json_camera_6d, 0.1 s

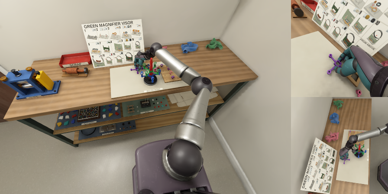R -64 -223 911, -25 69 68, -57 -67 47, 11, tips 15 28 124, 15 66 125, 7 43 73, -10 41 65, -21 39 58. Base. Camera 646, 0 -57 -82
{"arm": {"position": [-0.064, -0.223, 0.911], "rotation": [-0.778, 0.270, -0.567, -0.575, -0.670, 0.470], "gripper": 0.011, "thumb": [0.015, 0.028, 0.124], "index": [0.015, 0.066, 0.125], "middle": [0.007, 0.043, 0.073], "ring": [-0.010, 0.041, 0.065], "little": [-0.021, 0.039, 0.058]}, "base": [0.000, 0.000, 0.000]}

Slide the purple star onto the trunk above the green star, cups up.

{"arm": {"position": [-0.064, -0.228, 0.902], "rotation": [-0.778, 0.270, -0.567, -0.575, -0.671, 0.469], "gripper": 0.000, "thumb": [0.016, 0.042, 0.121], "index": [0.017, 0.053, 0.121], "middle": [0.006, 0.043, 0.071], "ring": [-0.010, 0.041, 0.062], "little": [-0.020, 0.039, 0.055]}, "base": [0.000, 0.000, 0.000]}
